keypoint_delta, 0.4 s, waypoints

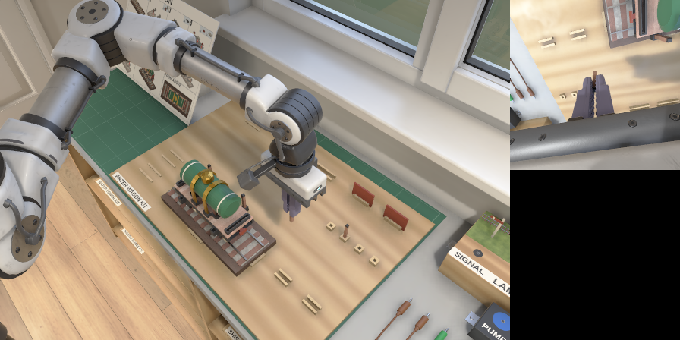R 38 634 459, 0 100 0, -67 0 75, 5. Base. Camera 817, -4 75 66, 100 5 0

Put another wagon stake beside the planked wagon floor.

R381467517495500504501500496
